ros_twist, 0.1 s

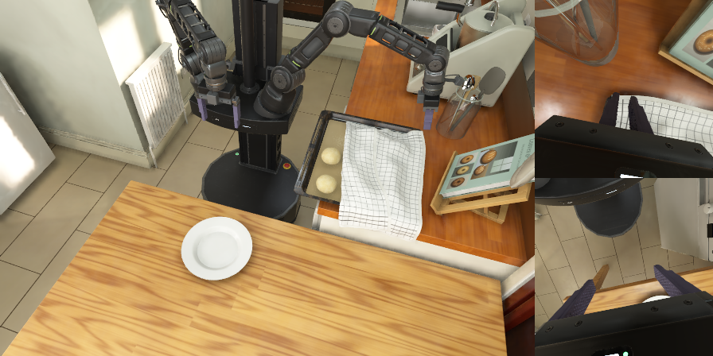R 388 51 279, 0 0 -100, 0 100 0, 110. L 106 750 217, 0 21 -98, 100 0 0, 20. Camera 1251 499 1112, -61 -20 -77, -31 95 0

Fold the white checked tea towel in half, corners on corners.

right_twist: {linear: {x: 0.000, y: 0.000, z: 0.000}, angular: {x: 0.00, y: 0.00, z: 0.00}}
right_gripper: {position: 0.110}
left_twist: {linear: {x: -0.005, y: -0.002, z: -0.069}, angular: {x: 0.00, y: 0.00, z: 0.00}}
left_gripper: {position: 0.020}
